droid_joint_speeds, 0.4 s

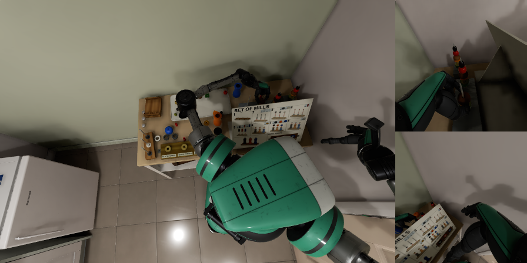R joints 23 133 38 130 130 -65 99, 328 -108 439, 16 52 -84, 87 -47 -13, 96, tips 15 -12 123, 21 106 124, 4 106 125, -13 107 122, -28 104 102. L joints 87 66 -87 94 116 -51 -5, 519 205 123, -24 -39 -89, -86 51 1, 21, tips 15 -20 125, 15 -69 125, 6 -44 68, -10 -42 60, -21 -40 55. Torso joints 277. Base. Camera -104 110 1070, 24 28 -93, 59 -80 -9

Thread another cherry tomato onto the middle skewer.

[0.00, 0.00, 0.00, 0.00, 0.00, 0.00, 0.00, 0.00, 0.000, 0.000, 0.000, 0.000, 0.000, 0.000, 0.000, 0.000, 0.000, 0.000, 0.000, 0.000, 0.000, 0.000, 0.000, -0.01, 0.13, 0.10, -0.17, 0.07, -0.19, -0.20, 0.68, 0.000, 0.014, 0.000, 0.000, -0.021, 0.000, 0.000, 0.000, 0.012, 0.000, 0.004, 0.008, -0.001, 0.001, 0.007, 0.000, 0.000, 0.000, 0.000]
